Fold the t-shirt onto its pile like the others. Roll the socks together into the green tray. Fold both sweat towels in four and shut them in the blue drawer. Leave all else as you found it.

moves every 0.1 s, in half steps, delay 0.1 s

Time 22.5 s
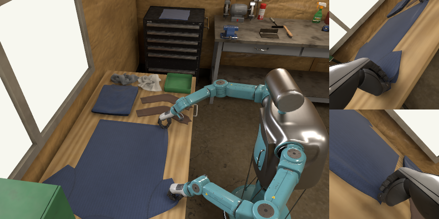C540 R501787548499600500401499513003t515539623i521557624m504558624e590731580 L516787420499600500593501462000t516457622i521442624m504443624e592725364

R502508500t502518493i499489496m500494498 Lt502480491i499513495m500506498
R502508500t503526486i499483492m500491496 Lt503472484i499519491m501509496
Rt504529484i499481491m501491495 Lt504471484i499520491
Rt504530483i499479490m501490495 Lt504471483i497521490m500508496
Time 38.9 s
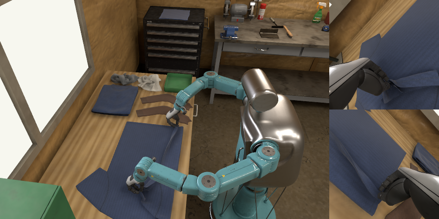C540 R518781547530595496406530513004t515538623i521558625m504558625e576728600 L469780427529595494593470479004t515461623i521442625m504442625e544725396

R500502500500500508500t500493500i500506500m500506500 L500500500502500508500t500507500i500494500m500494500
R500500500500500508500t500499500i500502500m500501500 L498500500502500506500t500501500i500498500m500499500
R498500500502500506500t500495500i500506500m500506500 L498500500502500506500t500505500i500494500m500494500
R498500500502500506500t500498500i500502500m500502500 L498500500502500508500t500502500i500498500m500498500e508494486
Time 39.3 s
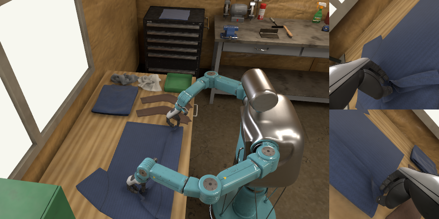C540 R517781547524597496404525513019t515529624i521564625m504564626e577728601 L469780427524597495594475478020t515471624i521436626m504436625e545725393

R498500500502500508500t500493500i500507500m500507500 L500500498502500508500t500506500i500493500m500493500
R500500502500500508500t500498500i500502500m500501500 L500500500502500506500t500502500i500498500m500498500
R500502500500500506500t500494500i500506500m500506500 L500502500502500506500t500506500i500494500m500494500
R498502500500500506500t500498500i500501500m500501500 L498502500502500506500t500502500i500499500m500499500
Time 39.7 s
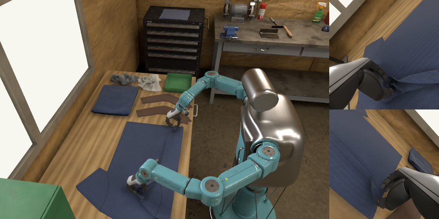C540 R517781547519598497403520514030t515525625i521569625m504569626e578729602 L468780427519598496596480478030t515475624i521431626m504431625e547725390

R498500500502500506500t500493500i500506500m500507500 L498500500502500506500t500507500i500494500m500494500
R500500500502500506500t500498500i500502500m500501500 L498500500500500506500t500502500i500498500m500499500
R500500500500500504500t500495500i500505500m500505500 L500500500500500504500t500505500i500495500m500495500
hold
